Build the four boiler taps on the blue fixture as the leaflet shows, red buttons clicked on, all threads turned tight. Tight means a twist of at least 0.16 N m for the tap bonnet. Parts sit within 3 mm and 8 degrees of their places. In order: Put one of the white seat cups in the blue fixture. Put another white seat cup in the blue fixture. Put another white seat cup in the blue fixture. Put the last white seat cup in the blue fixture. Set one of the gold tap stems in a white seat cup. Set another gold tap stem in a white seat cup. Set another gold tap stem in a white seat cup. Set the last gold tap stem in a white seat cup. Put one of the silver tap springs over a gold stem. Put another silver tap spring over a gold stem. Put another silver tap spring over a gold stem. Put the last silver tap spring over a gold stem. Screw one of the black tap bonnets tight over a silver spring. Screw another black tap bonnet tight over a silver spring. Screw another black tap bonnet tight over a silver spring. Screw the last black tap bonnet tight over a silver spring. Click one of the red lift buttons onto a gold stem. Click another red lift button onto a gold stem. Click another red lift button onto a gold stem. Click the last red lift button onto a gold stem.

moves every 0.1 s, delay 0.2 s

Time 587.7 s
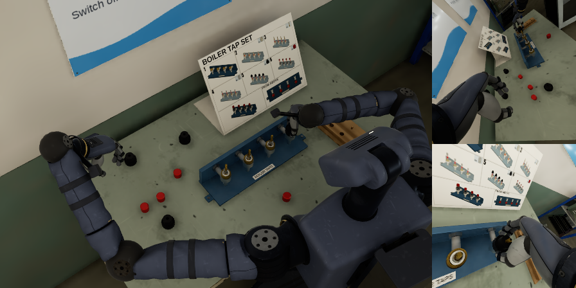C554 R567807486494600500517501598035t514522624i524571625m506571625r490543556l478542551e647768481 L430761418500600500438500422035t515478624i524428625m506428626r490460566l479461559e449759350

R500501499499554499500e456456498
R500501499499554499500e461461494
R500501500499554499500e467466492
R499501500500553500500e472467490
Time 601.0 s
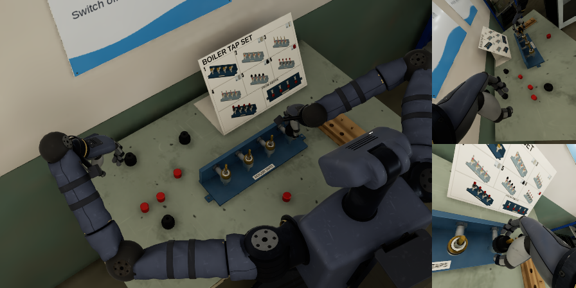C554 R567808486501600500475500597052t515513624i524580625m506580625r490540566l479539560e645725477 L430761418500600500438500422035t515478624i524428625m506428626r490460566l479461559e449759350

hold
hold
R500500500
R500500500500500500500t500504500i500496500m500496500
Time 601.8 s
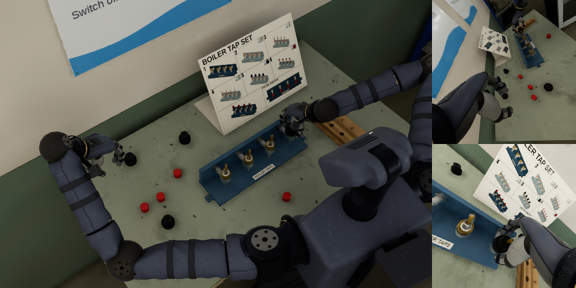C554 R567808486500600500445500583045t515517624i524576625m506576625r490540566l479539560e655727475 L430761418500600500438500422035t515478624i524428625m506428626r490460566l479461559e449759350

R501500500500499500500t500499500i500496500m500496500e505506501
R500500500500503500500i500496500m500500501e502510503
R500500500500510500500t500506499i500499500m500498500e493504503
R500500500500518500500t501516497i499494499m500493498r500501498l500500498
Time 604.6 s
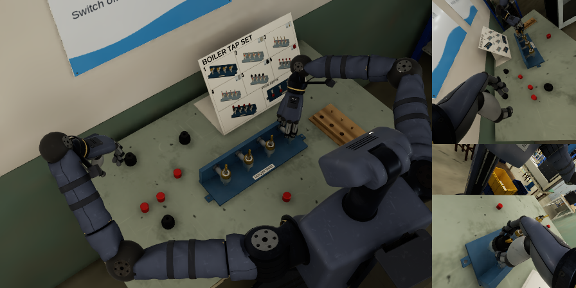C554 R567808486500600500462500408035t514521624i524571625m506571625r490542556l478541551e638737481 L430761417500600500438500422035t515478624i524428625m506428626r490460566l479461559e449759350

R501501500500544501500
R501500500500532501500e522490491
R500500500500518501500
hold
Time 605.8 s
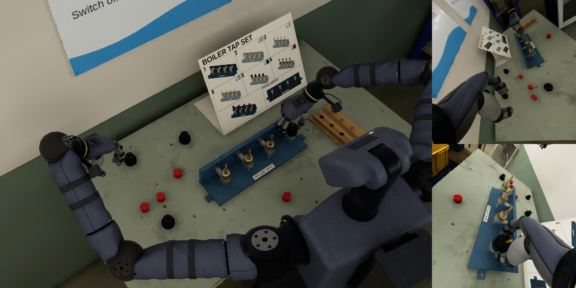C554 R567808486500600500407500463039t514519624i524573626m506573626r490542556l478541551e659732476 L430761417500600500438500422035t515478624i524428625m506428626r490460566l479461559e449759350

R500500500500477500500t501494500i500505500r500497503l501497503
R500500500500468500500t500497500r500499506l501498505
R500500500500459500500i500501500r500499504
R499500500500452500500r500500503
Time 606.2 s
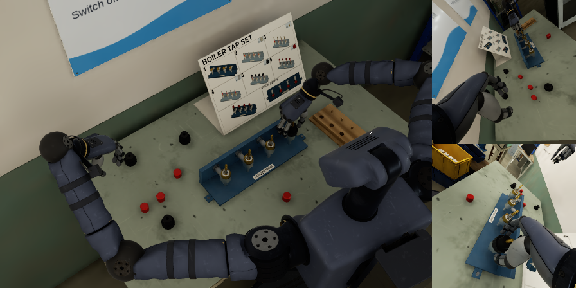C554 R567808486500600500420500440051t515513624i524579626m506579625r490540558l478539553e656736477 L430761417500600500438500422035t515478624i524428625m506428626r490460566l479461559e449759350

R499500500500449500500r500500502l500501503
R499500500500449500500r500500502
R500500500500449499500r500500502l500500503e453496500
R500500500501448499500r500500502
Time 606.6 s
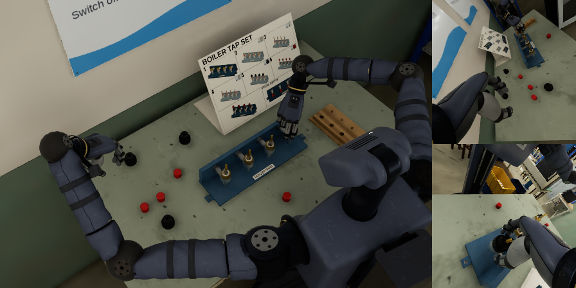C554 R567808486499600500477500403051t515513624i524580626m506580625r490540563l479540557e641741482 L430761418500600500438500422035t515478624i524428625m506428626r490460566l479461559e449759350

R500499500501448499500r500500502
R500500500500449499500
R500500500501449499500r500500501e474492494
R500500500501448500500e479485493
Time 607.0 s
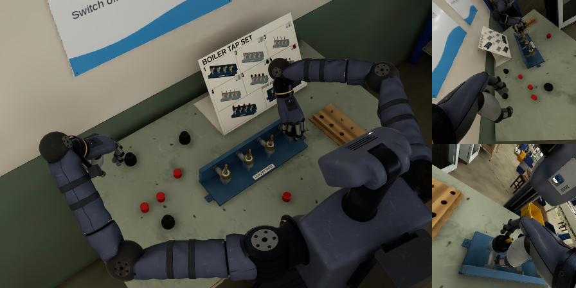C554 R567808486499600500551500414051t515513624i524580626m506580625r490540565l479539559e624741481 L430761417500600500438500422035t515478624i524428625m506428626r490460566l479461559e449759350

R500500500501448500500e484480492
R500500500501449500500e488475491
R501500500501449499500
R501499500500449499500
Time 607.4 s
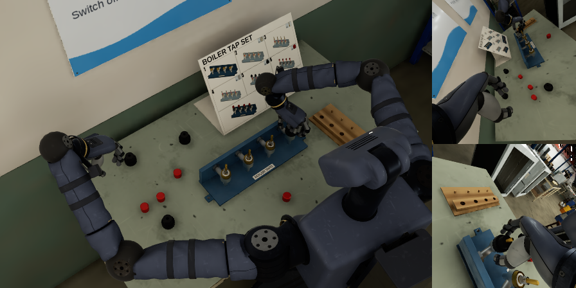C554 R567808486499600500596501472051t515513624i524580626m506580625r490540566l479539559e615736479 L430761417500600500438500422035t515478624i524428625m506428626r490460566l479461559e449759350

R501500500500449500500e510484497
R500499501500449500500
R500500500500449500500
R500500499500449500500e530494503
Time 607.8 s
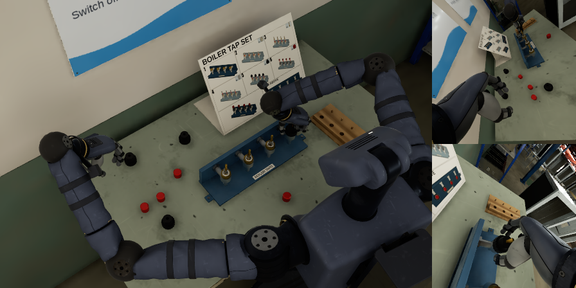C554 R567808486500600500589500546051t515513624i524580626m506580625r490540566l479539559e615728477 L430761418500600500438500422035t515478624i524428625m506428626r490460566l479461559e449759350

R501500500500449500500
R501500500500449500500
R500500500500449500500
R500500500500450501500e547499497
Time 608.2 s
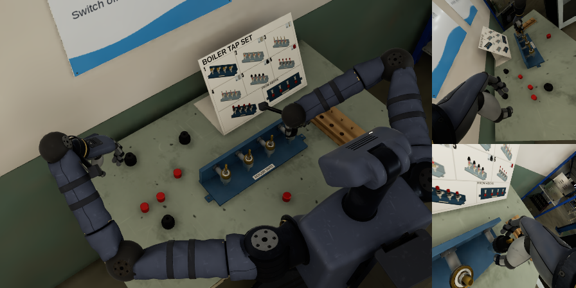C554 R567808486500600500532500595051t515513624i524580626m506580625r490540566l479539559e627724477 L430761418500600500438500422035t515478624i524428625m506428626r490460566l479461559e449759350

R501499500500458501500
R501499500500469500500e535508498
R500500501500483500500
hold
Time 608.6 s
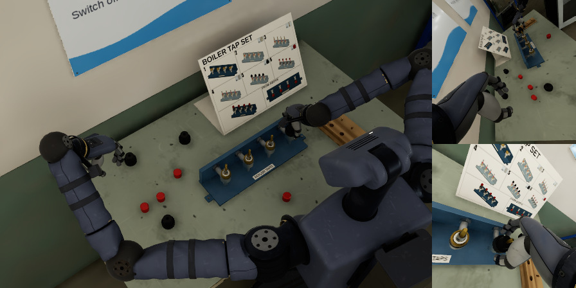C554 R567808486501600500467500594051t515513624i524580626m506580625r490540566l479539559e645723476 L430761418500600500438500422035t515478624i524428625m506428626r490460566l479461559e449759350

R500500500
hold
Rt500504500i500496500m500496500
R500500501500498501500t500505500i500495500m500495500
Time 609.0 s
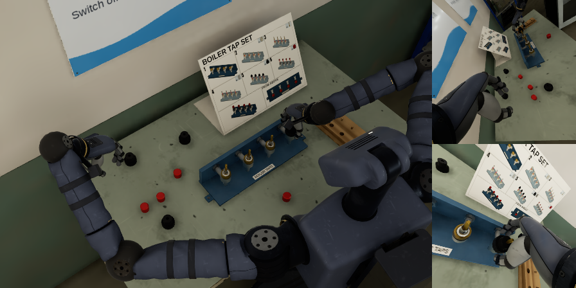C554 R567808486501600500458500591051t515513624i524580626m506580625r490540566l479539559e650725476 L430761418500600500438500422035t515478624i524428625m506428626r490460566l479461559e449759350

R500500501500495500500i500495500m500495500
R501500500500494500500t500504500i500494500m501495500
R500500500500495500500t500504500i500494500m501495500
R500500500500499500500t500499500i500494500m500495500
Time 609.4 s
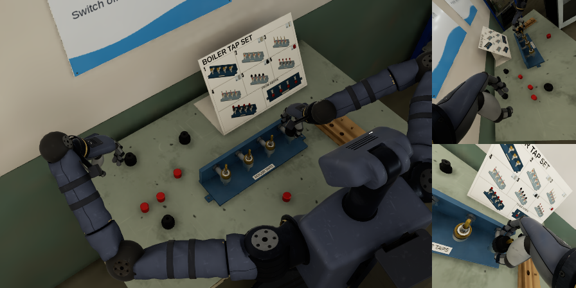C554 R567808486500600500454500589042t515517624i524575626m506575625r490540566l479539559e651726476 L430761418500600500438500422035t515478624i524428625m506428626r490460566l479461559e449759350

R500500500500504500500t501500500i500499500m500499500
R500500499500510500500t501510499i499495499m500496499r500500499l500500499
R500500499500517500500t502521496i499491498m500492497r500500497l500500497
R500500499500527500500t502527493i498487496m499488495l501500497
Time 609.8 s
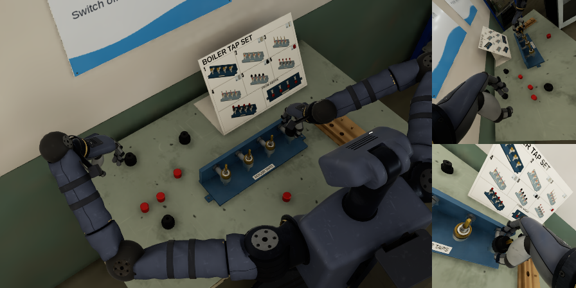C554 R567808486500600500455500589040t515517624i524571626m506572626r490540566l479539559e652726476 L430761418500600500438500422035t515478624i524428625m506428626r490460566l479461559e449759350

R500500500500536500500r500500497
R500500500500544500500t502522495i498487497m499488496r500500497l501501498e457497503
R500500500500550500500t502518496i499489498m500490497l501501498
R500500500500552500500r500500497l500500498
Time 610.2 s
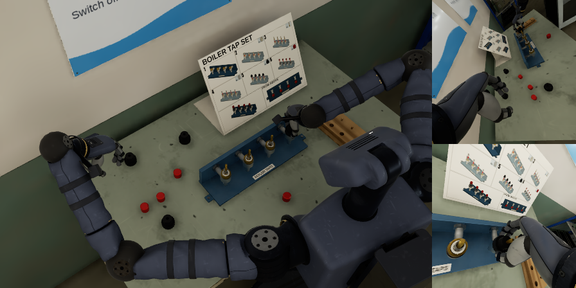C554 R567808486500600500506500600035t515521624i524570625m506571625r490540562l479540556e637725478 L430761418500600500438500422035t515478624i524428625m506428626r490460566l479461559e449759350

R500500500500552500500t503521495i498488497m500489497r500500497l500500498
R500500500499551500500t503524494i498487497m500488497l500500498e468509499
R500500499499551500500t503526493i498486496m500486496r500501498l500501498
R500501499500552500500r500501498l500501498e475504496
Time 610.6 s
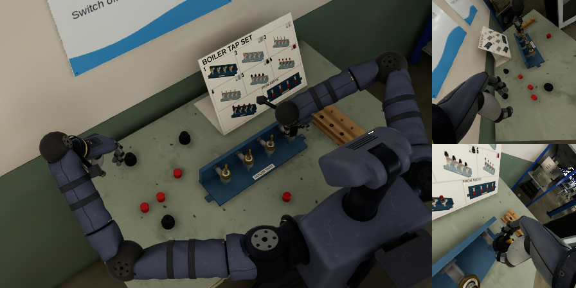C554 R567808486500600500567500574035t514521624i524570626m506571625r490540559l479540554e624728478 L430761418500600500438500422035t515478624i524428625m506428626r490460566l479461559e449759350

R500501499500552500500e480502496
R500500500500552500500r500501499l500501499
R500500500499551500500
R500501500499551500500
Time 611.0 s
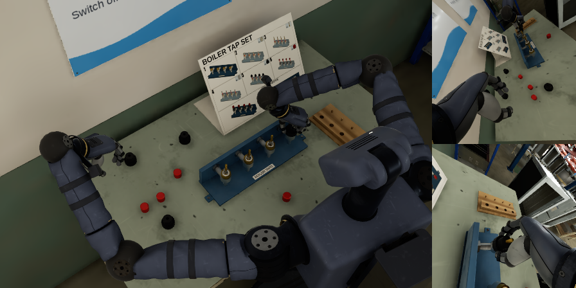C554 R567808486500600501600500507035t514521624i525570625m507571626r490541557l478541551e614730477 L430761418500600500438500422035t515478624i524428625m506428626r490460566l479461559e449759350

R499501500500552501500t504526493i497486496r499501499
R499500500501552500500e515508505
R499500500500552500500
R499501500500551501500
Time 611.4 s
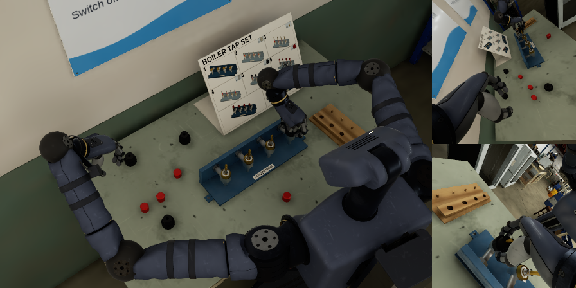C554 R567808486500600500577500436035t514521624i525570625m507571626r490542556l478542551e615736479 L430761418500600500438500422035t515478624i524428625m506428626r490460566l479461559e449759350

R500501501500551501500
R500500501500552501500
R500500501501551500500
R500500501501547500500
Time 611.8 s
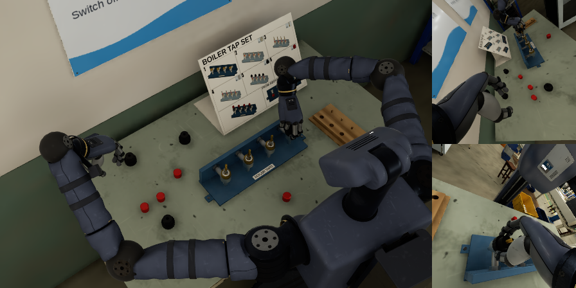C554 R567808486500600500512500401035t515521624i524570625m506571626r490542556l478542551e626738481 L430761417500600500438500422035t515478624i524428625m506428626r490460566l479461559e449759350

R499500501500542501500
R499500501500536501500t508526493m499486495r500501500
R499500501501531501500
R498500502501525501500t513526493
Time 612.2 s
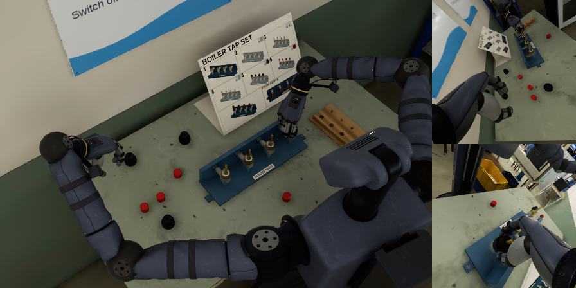C554 R568808486501600499448500414034t510521624i525569625m507571626r490542556l478542551e643736480 L430761417500600500438500422035t515478624i524428625m506428626r490460566l479461559e449759350

R497500503501519501500t517526493m498484494
R498501503501511500500t519526493
R500501501501505500500
Rt519527492i496486496m499489496
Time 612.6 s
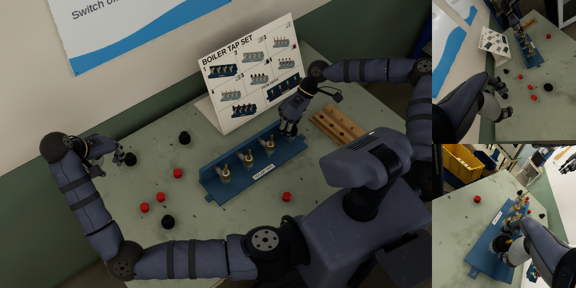C554 R567808486500600499424499435032t507522624i525568625m507569625r490543556l478542551e652734478 L430761417500600500438500422035t515478624i524428625m506428626r490460566l479461559e449759350

hold
R501501501500502500500
R501501501500509500500t520527492
R501501500501515499500
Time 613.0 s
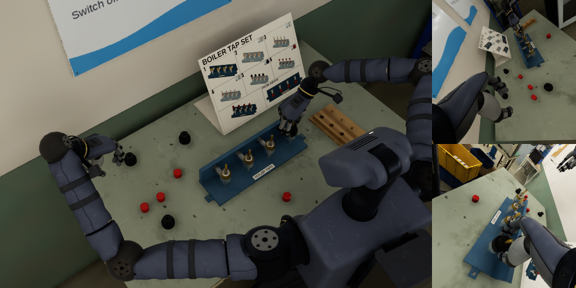C554 R567808486500600500423499436032t508522624i525569625m506569625r490543556l478542551e652734478 L430761417500600500438500422035t515478624i524428625m506428626r490460566l479461559e449759350

R502501500501512499500
hold
R500502501500503500500
hold
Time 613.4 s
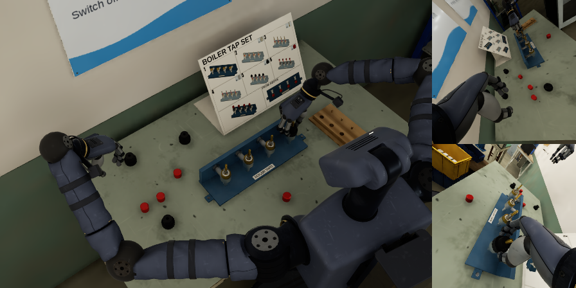C554 R567808486500600500416500446033t509522624i525569625m506570625r490543556l478542551e655732477 L430761417500600500438500422035t515478624i524428625m506428626r490460566l479461559e449759350

R501502501501501500500t513521495i497489497m499490497e499496499
R501502501501494500500t505507499i499496499m500497499
R500502501501487500500t500499500i500501500m500501500
R500502501500485499500t500498500i500502500m500502500
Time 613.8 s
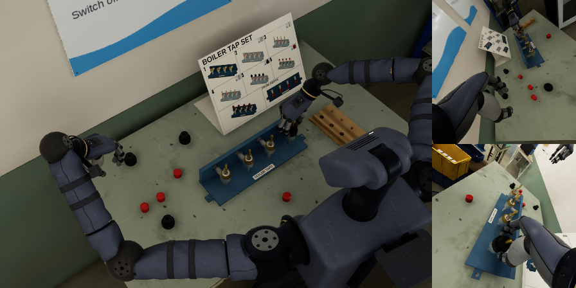C554 R567808486500600500417500445033t509522624i525569625m506570625r490543556l478542551e655732477 L430761417500600500438500422035t515478624i524428625m506428626r490460566l479461559e449759350

R501502500500487499500t499497500i500503500m500503500
R501501500500492500500t499496500i500503500m500504500
Rt503491500i499510500m500511500r500499502l501498502
Rt505493500m500510500r500498506l501497503
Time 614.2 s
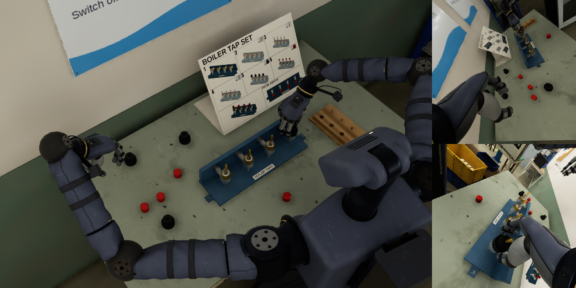C554 R567808486500600500429500430039t509519624i526573625m506573625r490543556l478542551e651734478 L430761418500600500438500422035t515478624i524428625m506428626r490460566l479461559e449759350

Rt505496500i499506500m500505500r500499504l500499504
R500497500i499501500r500499503l500499503
R500495500t502501500m500498500r500500502l500500502
R500496500l500500502
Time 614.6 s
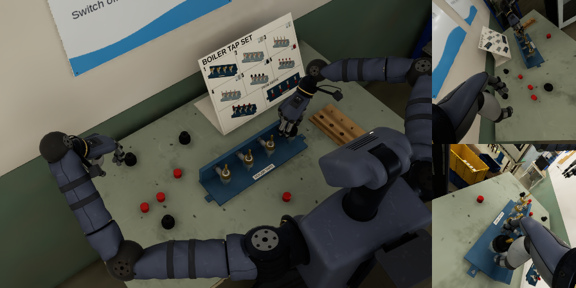C554 R567808486500600500430500429055t513512624i525581625m506582625r490541561l478540555e651734479 L430761418500600500438500422035t515478624i524428625m506428626r490460566l479461559e449759350

Rr500500502
Rr500500502l501500502
Rr500500502l501500502
R500498500r500500502 L500499500t500504500i500496500m500496500
R500489499r500500502l500500502 L500493501t500509500i500491500m500491500e499493502
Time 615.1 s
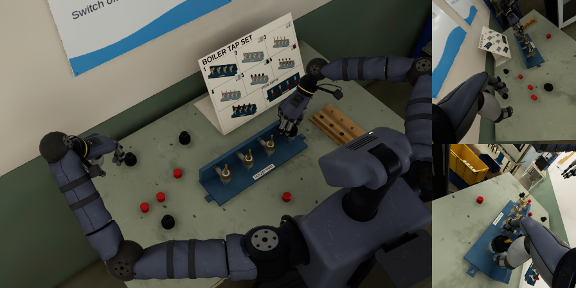C554 R567807486500600500430500429053t515513624i524581625m506581625r490541564l478539557e651734478 L430761418500600500438500422035t515478624i524428625m506428626r490460566l479461559e449759350

R500477499 L500487502e499488503
R500460500r500499501 L500489507500497500500
R501447500 L500498514500494500500
R502439499 L499513522500492500500
